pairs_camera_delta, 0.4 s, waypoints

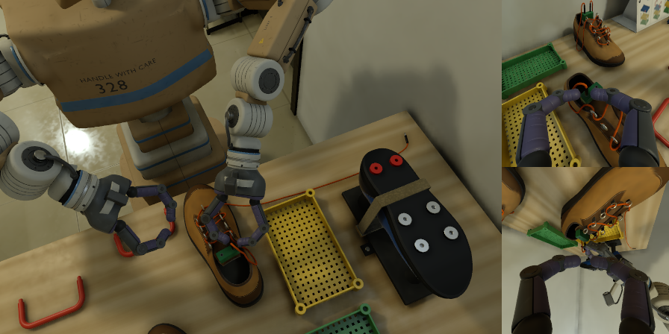R -137 105 631, 75 42 51, 18 -87 46, 13, tips 0 -15 130, 0 15 131. L -33 146 667, -12 99 12, -98 -14 14, 13, tips 0 15 130, 0 -15 131. Base. Camera 794, -5 -48 -88

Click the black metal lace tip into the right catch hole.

R: position x=+0 y=+0 z=+0 grip=+1 thumb thumb_x=+0 thumb_y=+0 thumb_z=+0 index index_x=+0 index_y=+0 index_z=+0 | L: position x=+1 y=-11 z=-6 rotation rx=+6.6 ry=+1.2 rz=-1.1 grip=+1 thumb thumb_x=+0 thumb_y=+0 thumb_z=+1 index index_x=+0 index_y=-1 index_z=+0 | base forward=+0 left=+0 turn_left=+0.0
